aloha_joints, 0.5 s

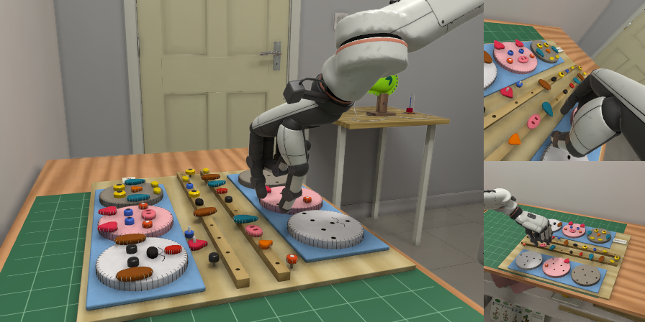R joints -3 16 99 -68 73 77, 652 -116 82, 2 -9 -100, 31 -95 9, 22, tips 21 36 177, 22 97 178, 8 62 105, -14 57 94, -31 55 84. Torso joints 270. Base. Camera 909 497 321, -30 -92 -26, -95 31 1
[-0.051, 0.282, 1.728, -1.185, 1.270, 1.342, 0.16, 0.021, 0.036, 0.177, 0.022, 0.097, 0.178, 0.008, 0.062, 0.105, -0.014, 0.057, 0.094, -0.031, 0.055, 0.084, 0.270, 0.000, 0.000, 0.000]

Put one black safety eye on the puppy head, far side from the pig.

[-0.153, 0.662, 1.165, -1.257, 1.670, 1.257, 0.17, 0.021, 0.036, 0.177, 0.022, 0.097, 0.178, 0.007, 0.062, 0.105, -0.014, 0.057, 0.093, -0.030, 0.055, 0.084, 0.270, 0.000, 0.000, 0.000]
